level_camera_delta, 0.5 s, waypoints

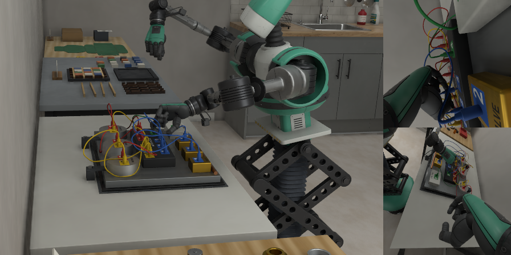R -108 417 2330, 9 98 18, -12 19 -97, 11, tips 17 28 106, 17 66 108, 7 43 74, -10 40 66, -22 39 59. L -92 589 1865, -43 54 -73, 89 9 -46, 1, tips 18 -34 106, 19 -56 108, 7 -44 64, -10 -43 57, -21 -41 52. Base. Camera 680, 1 29 96, 100 -4 0

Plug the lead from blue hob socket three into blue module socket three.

R500500500500500500499t500500500i500501500m500500499r500500500l500500500 L498499503500500500499t501496498i501504498m500500500r500500500l500500500 B500500500
